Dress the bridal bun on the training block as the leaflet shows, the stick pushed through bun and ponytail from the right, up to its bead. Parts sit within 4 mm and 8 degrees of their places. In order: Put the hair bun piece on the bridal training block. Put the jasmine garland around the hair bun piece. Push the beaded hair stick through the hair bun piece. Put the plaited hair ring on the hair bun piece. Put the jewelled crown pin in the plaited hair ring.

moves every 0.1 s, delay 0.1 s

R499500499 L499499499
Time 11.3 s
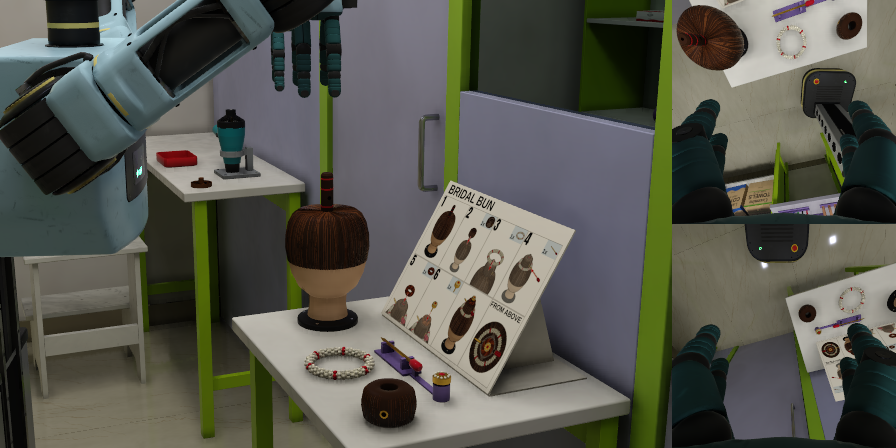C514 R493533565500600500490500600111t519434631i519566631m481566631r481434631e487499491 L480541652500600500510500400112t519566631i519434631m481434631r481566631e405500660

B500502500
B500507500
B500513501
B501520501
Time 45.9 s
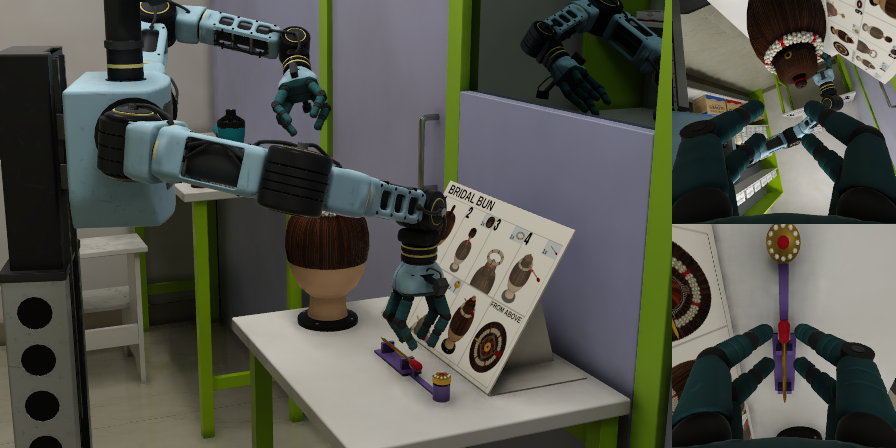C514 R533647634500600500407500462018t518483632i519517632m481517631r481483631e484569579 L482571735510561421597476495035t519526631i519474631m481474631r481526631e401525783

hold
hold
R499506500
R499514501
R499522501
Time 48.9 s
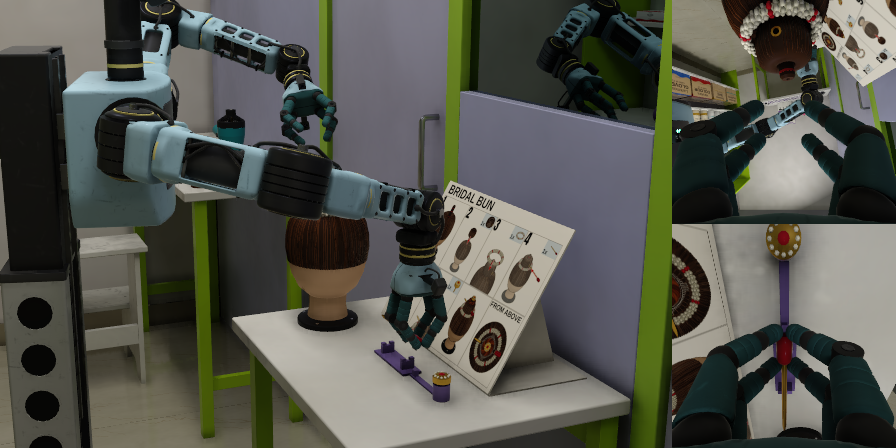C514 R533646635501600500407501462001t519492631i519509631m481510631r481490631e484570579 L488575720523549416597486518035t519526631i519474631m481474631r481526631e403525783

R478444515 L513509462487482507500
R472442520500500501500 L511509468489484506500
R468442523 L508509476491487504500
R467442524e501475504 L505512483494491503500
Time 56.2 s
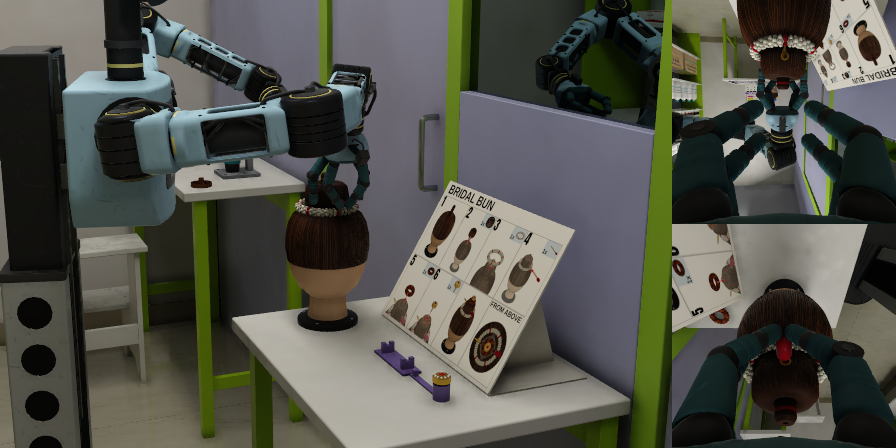C514 R501601690492598519408500461001t518491631i519508631m481546634r481454634e490553605 L481579735540538416590500543036t518526631i519474631m481474631r481526631e389527782

hold
hold
R501498493500500500500t500502499i500496498m500505499r500495499 L502507502t500512500i500489500m500489500r500512500
R505496484t500499500i500499500m500499500r500501500 L505517505t500513500i500488500m500487500r500513500
R510496471t500497500i500503500m500502500r500498500e498499477 L511531509i500489500
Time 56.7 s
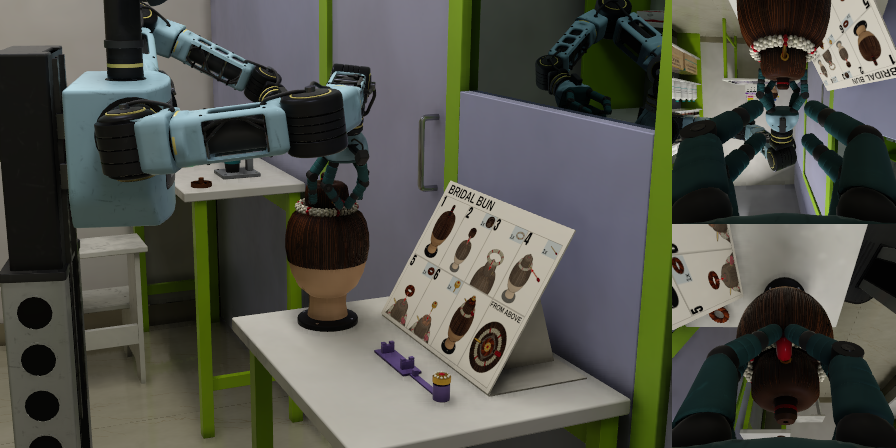C514 R501601690492598519408500461001t518491631i519508630m481547633r481453634e490553605 L481580735540538416590500543039t518528631i519473631m481473631r481527631e389527782

R516497460t500483500i500519501m500510500r500490500e496499468 L515543512
R520506452499503500500t500472500i500529501m500515499r500485499e494502462 L519552515
R522515450497507500500m500511498r500488498 L520558517
R523524449496510500500t500486499m500504498r500496498 L522561518
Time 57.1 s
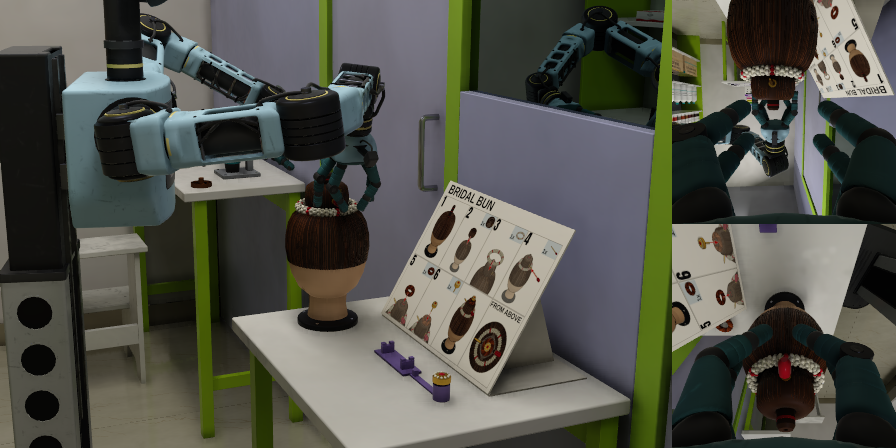C514 R506600680492598519408500462027t518477632i519520631m481555633r481445634e489553596 L485592739539537416591500542060t518538631i519462631m481462631r481538631e396536788

R524530448495511500500m500497498r500502498 L523561518
R524532446495511499500t500499500i500504500m500494499r500506499 L526557516504499501500
R525534445495512499500i500502500m500492499r500508499 L528551512508499503500
R525534445495512499500m500491500r500509500e489510473 L530542508514499505500
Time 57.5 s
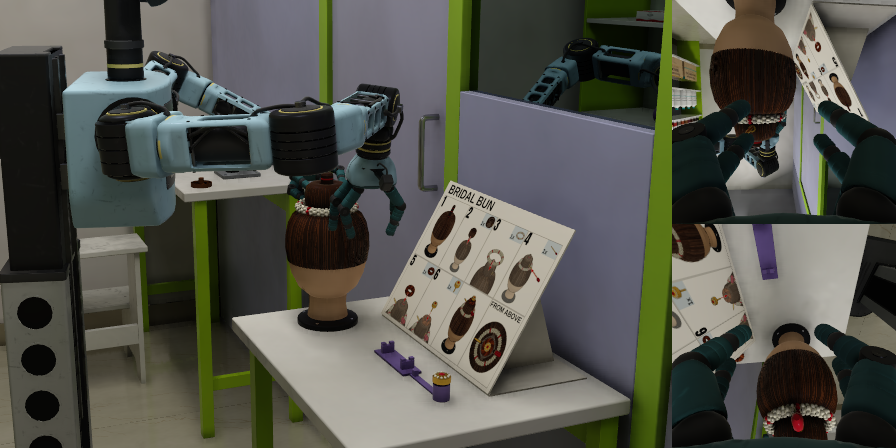C514 R514609663494599515404499473056t518463631i519536631m481556631r481443632e487557584 L493612745538537416591500541060t518539631i519462631m481461631r481538631e402558793

R525534445495512499500m500490500r500510500e489508476 L531534504518499507500
R525534446495511499500m500490500r500510500 L532526499522500509500
R526534446495511499500m500490500r500510500 L532520497523500510500
R525534446495511499500m500491500r500509500 L532516495524500510500
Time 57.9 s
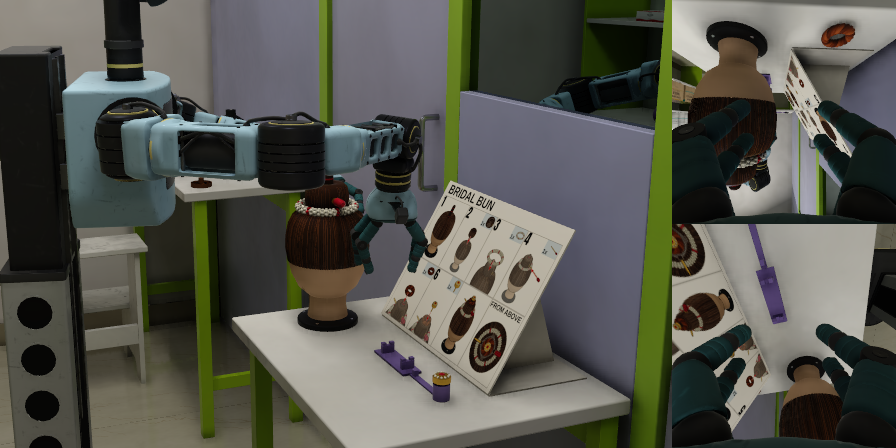C514 R522620646497599511401499486057t518463631i519537631m481546631r481454631e483560575 L503625747535553423591500541060t518539631i519462631m481461631r481538631e408580790

R525534445495512499500 L531514493524500509500
R525534446495512499500 L530514492524500509500
R525533446495512499500 L528514491524500509500
R524532449495511499500e496510496 L527516489524501509500
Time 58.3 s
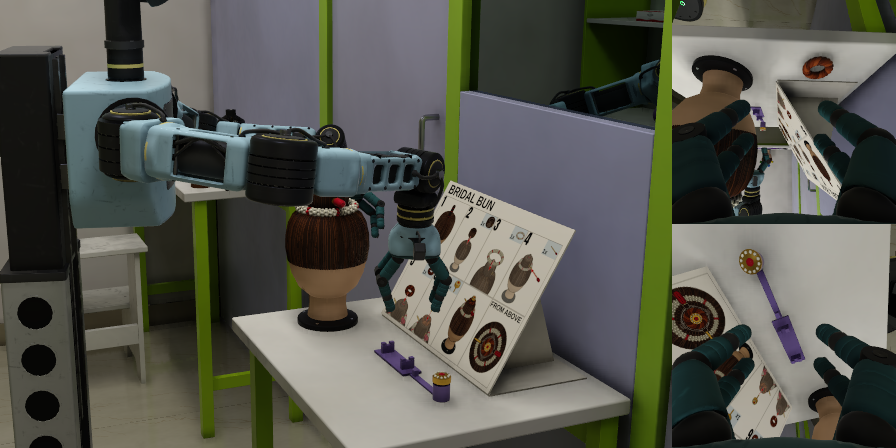C514 R531631629498600506400499499057t518463631i519537631m481538631r481462631e480564570 L513631746527574439591500540061t518539631i519462631m481461631r481538631e421587786

R522529453496510499500e499507499 L527517487524501509500
R517523463497508499500 L527519485524501509500
R512517473497506499500 L526520484524500509500
R506509485 L525520484524501509500
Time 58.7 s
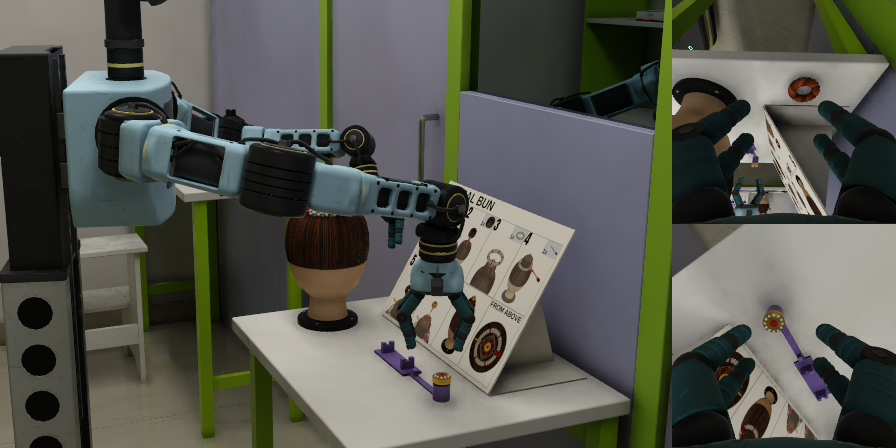C514 R539641613499600502401499510057t518463631i519537631m481537631r481462631e479567569 L522637743517590460592500539061t518539631i519462631m481461631r481538631e437589779

R502504493 L523520483523501509500
L521519483522501509500
L519518484521501508500
L514514487517501506500
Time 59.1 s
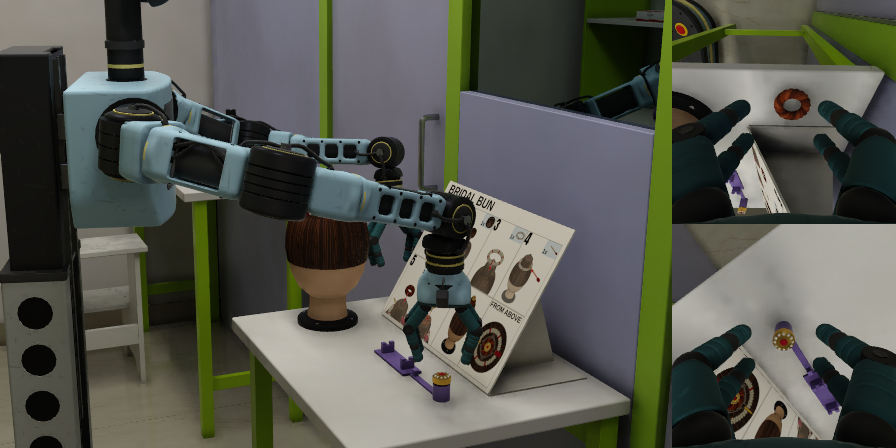C514 R541644609500600500401500513057t518463631i519537631m481537631r481462631e479568569 L530645738507598483592500538061t518539631i519462631m481461631r481538631e452589767

L509510490512501504500
L504506494507500502500
hold
hold
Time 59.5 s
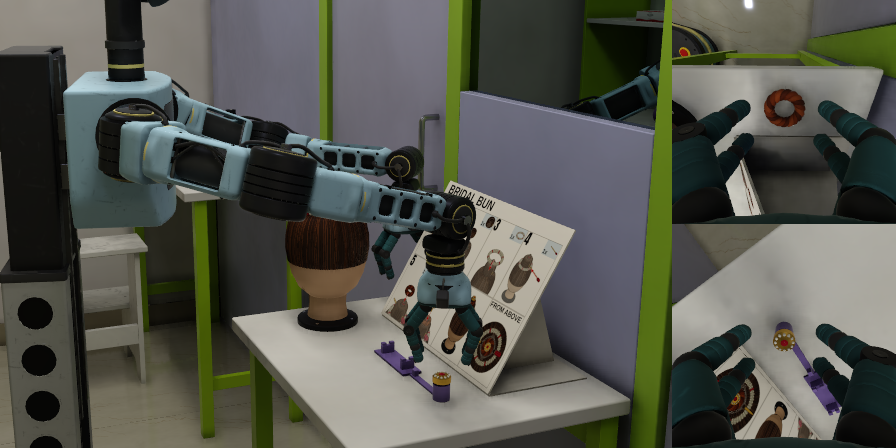C514 R541644609500600500401500513057t518463631i519537631m481537631r481462631e479568569 L534648735500600499593500538061t518539631i519462631m481461631r481538631e460588757

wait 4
R499499501 L499499501
hold
hold
hold
L500508497
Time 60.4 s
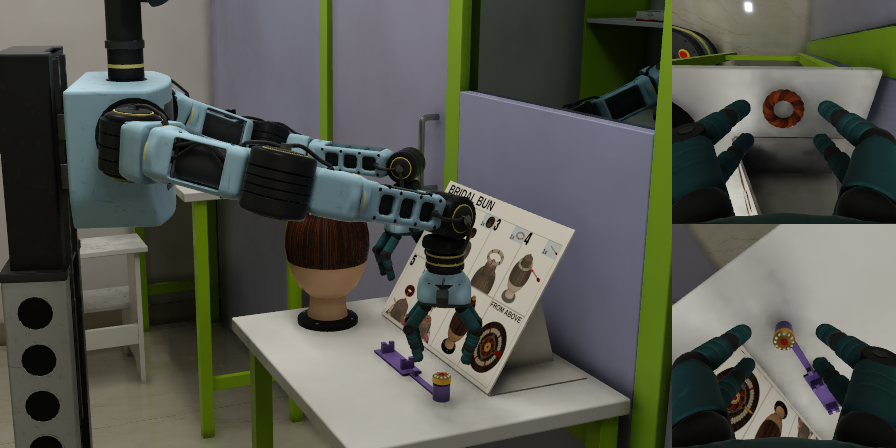C514 R541644609500600500401500513057t518463631i519537631m481537631r481462631e479568569 L534649735500600500593500538061t518539631i519462631m481461631r481538631e461587757

L501517494
L501526492500501500500
L501530493
L500529496
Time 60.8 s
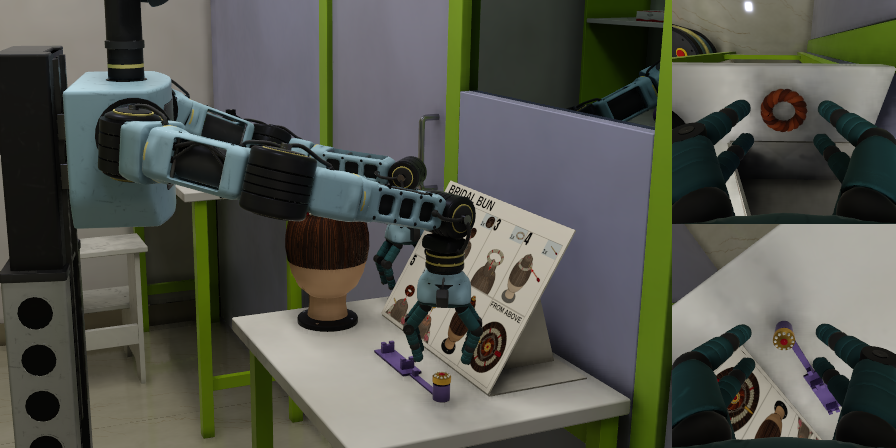C514 R541644609500600500401500513057t518463631i519537631m481537631r481462631e479568569 L535655733500600500593500538061t518539631i519462631m481461631r481538631e461589754

L499525498
L498517500
hold
hold
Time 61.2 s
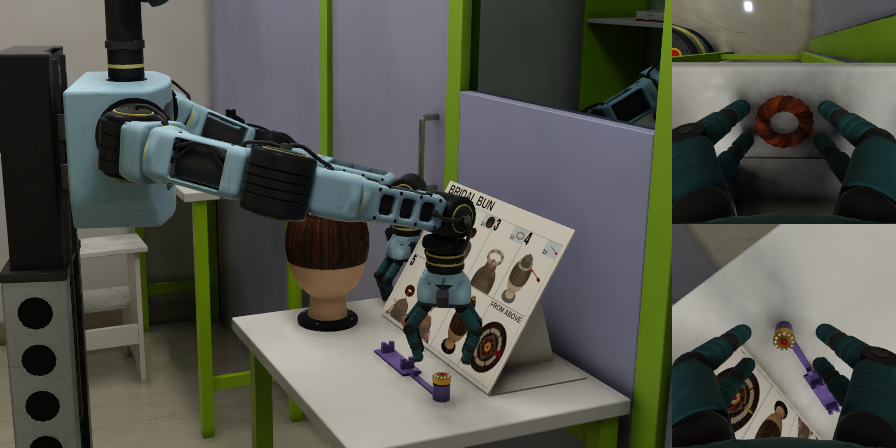C514 R541644609500600500401500513057t518463631i519537631m481537631r481462631e479568569 L535662732500600500593500537061t518539631i519462631m481461631r481538631e462591750

L499500500
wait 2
Lt500488500i500512500m500512500r500488500
hold
Lm500512500r500489500
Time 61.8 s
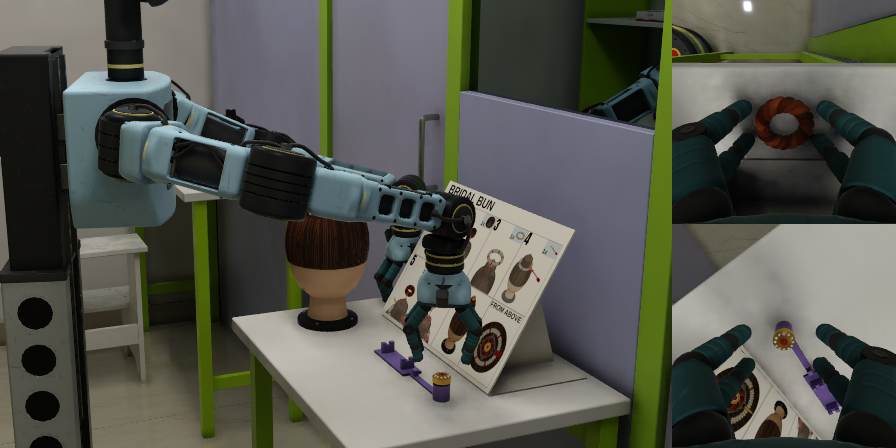C514 R541644609500600500401500513057t518463631i519537631m481537631r481462631e479568569 L535663732500600500593500537047t518531632i519468631m481467632r481532631e462591750

Lt500496499i500507499m500507499r500493499
Lt500492498i500515497m500514497r500486497
Lt500488496i500521494m500521494r500480494
hold
L499499500m500519495
L498494501
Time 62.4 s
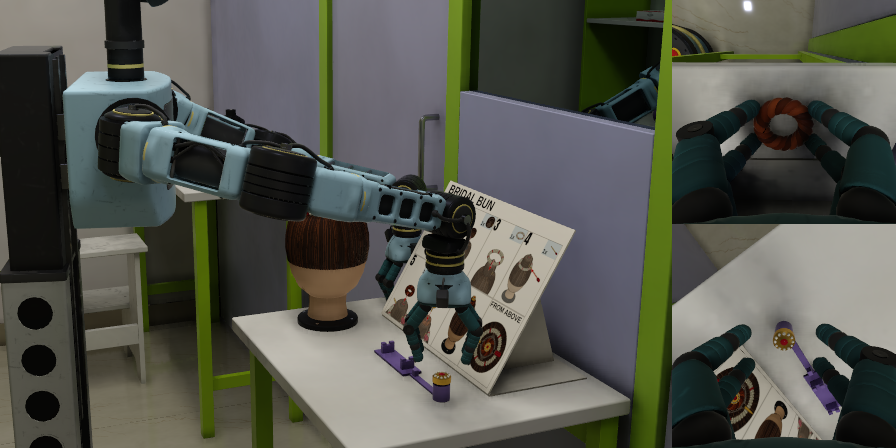C514 R541644609500600500401500513057t518463631i519537631m481537631r481462631e479568569 L535663732500600500593500537042t519529630i519471631m481470631r481529631e462592750

L498487503
L497475506t500489498
L495464509
L494456510
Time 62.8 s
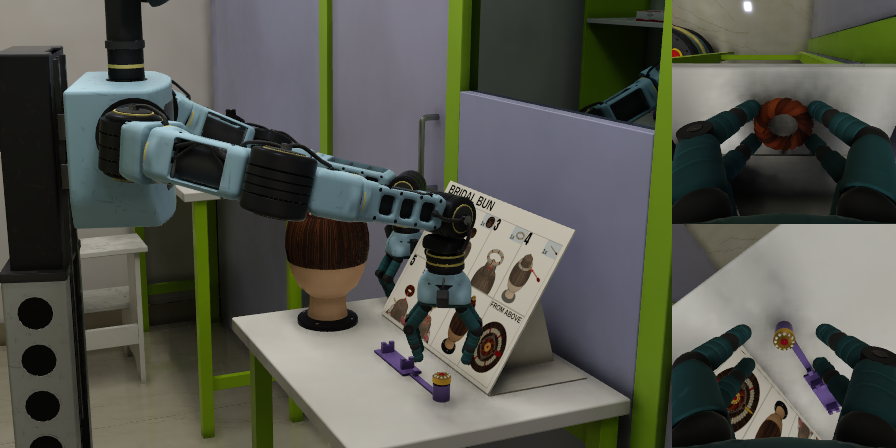C514 R541644609500600500401500513057t518463631i519537631m481537631r481462631e479568569 L535659733500600500593500537042t519529630i519471631m481470631r481529631e461591752

L493452510
L493449508
L492448504500501501500
L491446499500504501500
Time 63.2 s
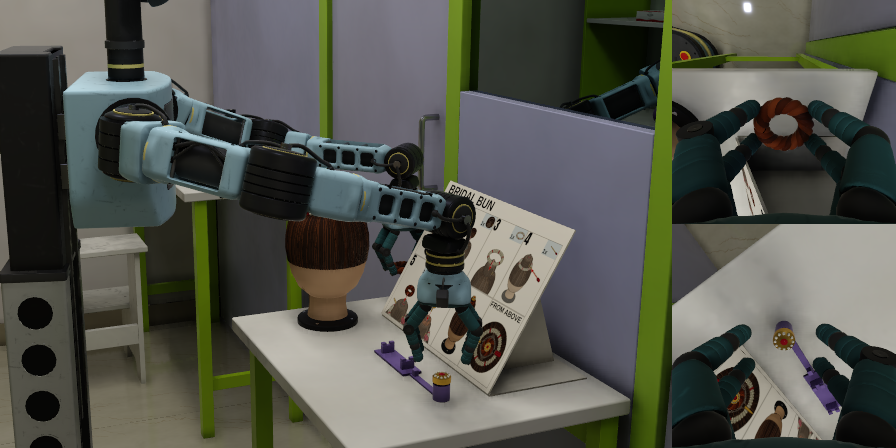C514 R541644609500600500401500513057t518463631i519537631m481537631r481462631e479568569 L533645736501600500593499537042t519529630i519471631m481470631r481529631e460586759

L489444492500508501500
L487440487500510500500
L486437483500511500500
L485436481500512501500
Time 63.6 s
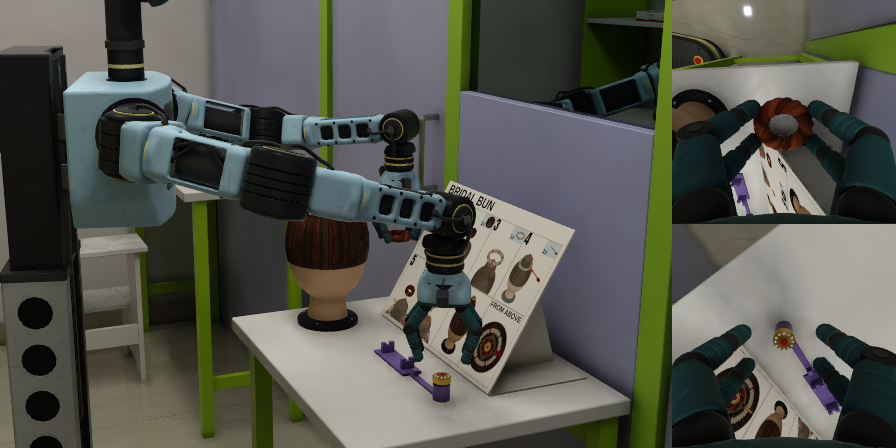C514 R541644609500600500401500513057t518463631i519537631m481537631r481462631e479568569 L530624734501600500595499530042t519529630i519471631m481470631r481529631e459579764

L485435480500512501500e508466500
L483435478500513501500e506457502
L480436477500514501500e504450503
Re501501502 L474441475500514501500e500449503
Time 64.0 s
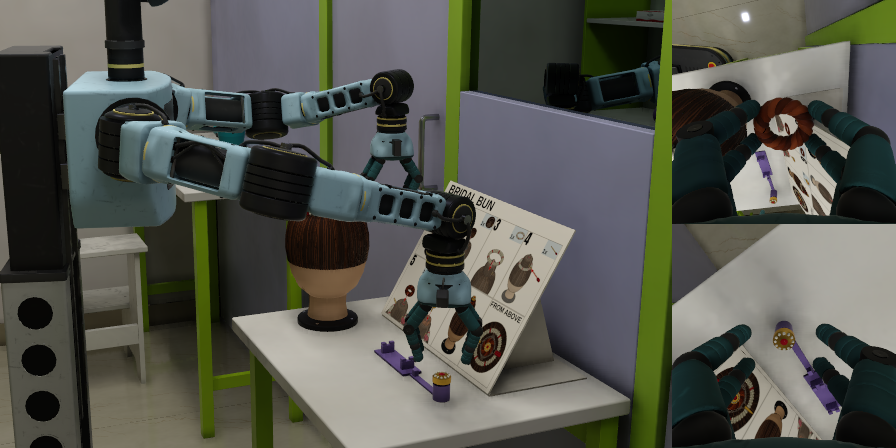C514 R541644609500600500401500513057t518463631i519537631m481537631r481462631e479568569 L526606728501600500598499518042t519529630i519471631m481470631r481529631e461571764

L467447471499515501500e496450504
L459458468499514501500e492454505
L451470465499514501500e491463505
L447483465500512501500
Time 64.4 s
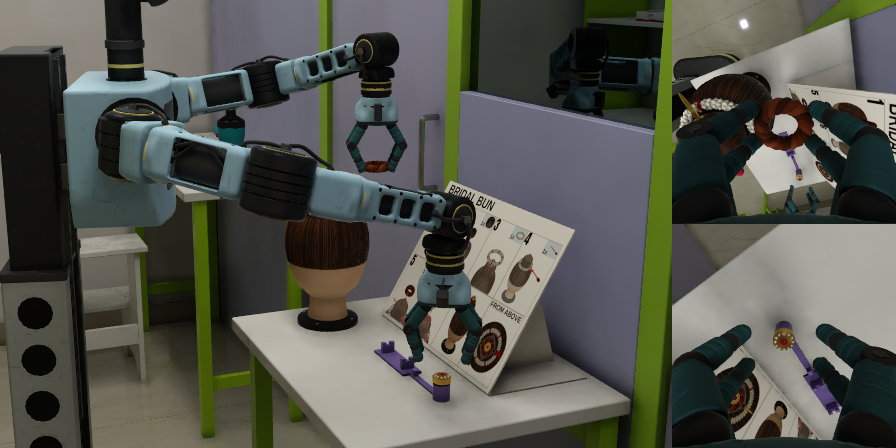C514 R541644609500600500401500513057t518463631i519537631m481537631r481462631e479568569 L517589719501600500600499502042t519529630i519471631m481470631r481529631e460555766

L447494467500511501500
L453500472499509502500
L463503479499507502500
L475503486499505501500
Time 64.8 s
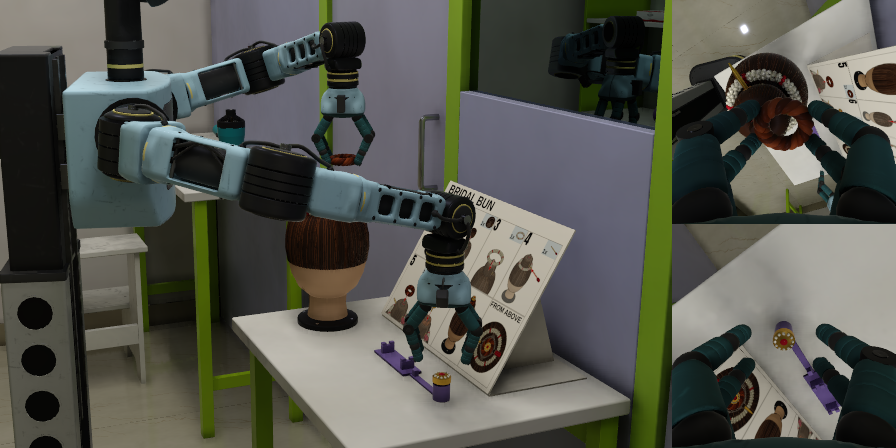C514 R541644609500600500401500513057t518463631i519537631m481537631r481462631e479568569 L501585708501600501599499490042t519529630i519471631m481470631r481529631e457549768

hold
hold
hold
hold
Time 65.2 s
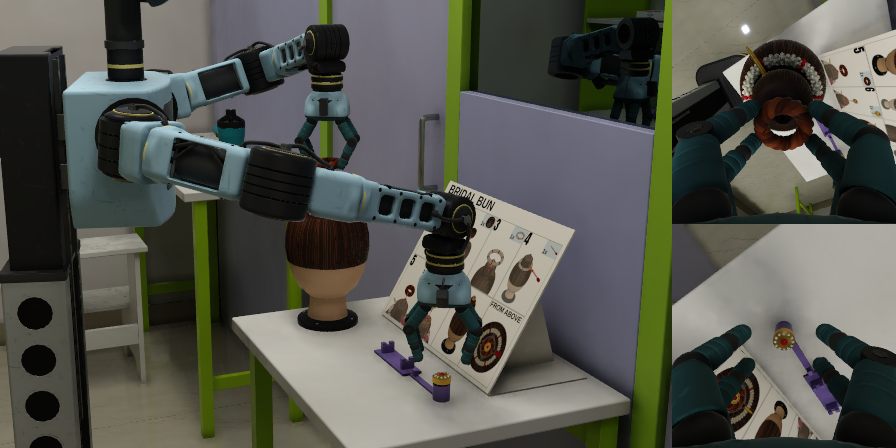C514 R541644609500600500401500513057t518463631i519537631m481537631r481462631e479568569 L495586705501600500599500485042t519529630i519471631m481470631r481529631e457549769

hold
R499506505t500512500i500488500m500488500r500512500 L498504500500500501500
R500513509 L498508500
R500522512500501500500t500512500i500488500m500488500r500512500 L498512500
R500527511i500495500r500508500 L499514500
